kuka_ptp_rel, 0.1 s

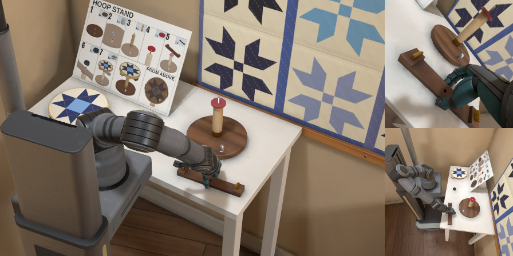R joints -53 -51 -126 134 -19 6 -65, 252 -257 12, 0 0 -100, 100 -6 0, 37, tips 13 14 105, 20 63 105, 5 64 105. Torso joints 542. Base. Camera -1040 -696 1425, 70 27 -66, 37 -93 1

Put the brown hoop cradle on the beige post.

GRIP(28.2)
SET_thumb({thumb_x 0.0, thumb_y 2.3, thumb_z 0.1})
SET_index({index_x 0.0, index_y -2.4, index_z 0.0})
SET_middle({middle_x 0.0, middle_y -2.6, middle_z 0.0})
